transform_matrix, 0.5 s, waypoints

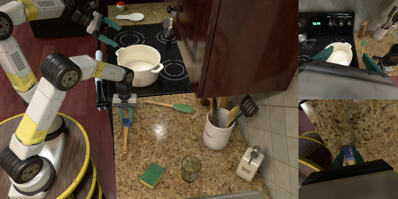R 467 169 25, -1 -16 -99, 100 -5 0, 35. L 434 451 332, 80 0 -60, -12 -98 -16, 110. Camera 542 -727 1091, 3 69 -72, 100 -5 0
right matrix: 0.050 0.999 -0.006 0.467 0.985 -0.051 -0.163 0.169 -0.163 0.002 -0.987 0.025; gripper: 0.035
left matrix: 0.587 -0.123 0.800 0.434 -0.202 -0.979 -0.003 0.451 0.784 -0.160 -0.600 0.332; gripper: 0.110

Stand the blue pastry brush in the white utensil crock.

right matrix: 0.060 0.997 0.054 0.494 0.991 -0.066 0.116 0.157 0.119 0.046 -0.992 0.097; gripper: 0.000
left matrix: 0.587 -0.123 0.800 0.434 -0.203 -0.979 -0.002 0.451 0.784 -0.161 -0.600 0.332
